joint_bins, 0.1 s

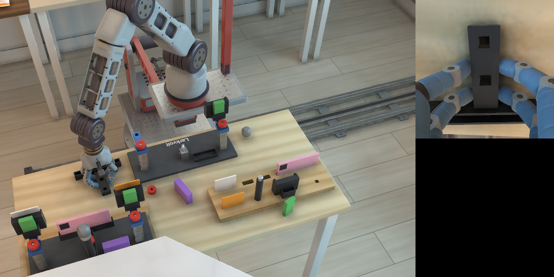R joints 53 31 113 0 36 35, 623 -402 16, -1 0 -100, 6 -100 0, 26, tips 18 -20 146, 18 22 147, -18 22 146, -18 -20 146. Torso joints 272. Base. Camera 1684 -419 1311, -63 23 -74, 35 94 0

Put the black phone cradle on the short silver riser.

128 128 128 128 128 128 19 128 130 127 128 126 127 128 125 127 128 131 127 128 128 128 128
